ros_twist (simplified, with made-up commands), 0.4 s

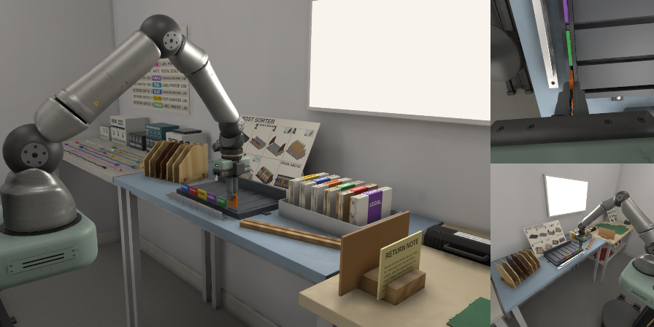R 591 45 864, 0 0 -100, 100 4 0, 3. Base. Camera -142 -975 1238, 60 77 -21, 79 -61 0

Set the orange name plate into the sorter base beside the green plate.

twist: {linear: {x: 0.000, y: 0.002, z: -0.015}, angular: {x: 0.00, y: 0.00, z: -0.03}}
gripper: {position: 0.000}
cmd_vel: {linear: {x: 0.000, y: 0.000}, angular: {z: 0.000}}
